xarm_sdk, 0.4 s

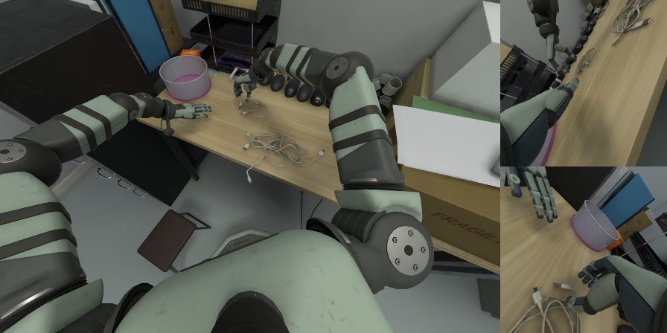R 692 -189 800, -2 8 -100, 84 54 3, 36, tips 13 14 104, 18 63 105, 3 62 105, -11 63 102. L 632 33 774, 9 -10 -99, -41 90 -13, 25, tips 46 -87 62, 23 -120 81, 3 -129 86, -15 -121 82. Camera 117 -22 1283, 45 -16 -88, -33 -94 0
right.set_servo_cartesian([691.6, -189.2, 799.9, 178.3, -4.4, 122.9])
right.set_gripper_position(376)
right.move_thumb(12.7, 14.4, 104.4)
right.move_index(17.8, 63.2, 105.3)
right.move_middle(3.2, 62.1, 105.0)
right.move_ring(-10.8, 63.3, 102.5)
left.set_servo_cartesian([631.9, 33.2, 774.2, -172.7, 2.3, -155.2])
left.set_gripper_position(263)
left.move_thumb(46.2, -87.0, 62.4)
left.move_index(22.7, -120.2, 81.0)
left.move_middle(3.4, -128.8, 85.8)
left.move_ring(-14.6, -121.4, 82.2)

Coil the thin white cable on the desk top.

right.set_servo_cartesian([691.9, -182.9, 792.7, 177.0, -2.1, 139.3])
right.set_gripper_position(236)
right.move_thumb(12.7, 21.6, 104.5)
right.move_index(17.8, 56.1, 105.3)
right.move_middle(3.2, 57.5, 105.6)
right.move_ring(-10.8, 55.9, 102.5)
left.set_servo_cartesian([632.2, 33.3, 773.9, -172.7, 2.3, -155.2])
left.move_thumb(46.1, -87.1, 62.5)
left.move_index(22.8, -120.1, 81.1)
left.move_middle(3.5, -129.1, 85.5)
left.move_ring(-14.4, -121.7, 82.2)
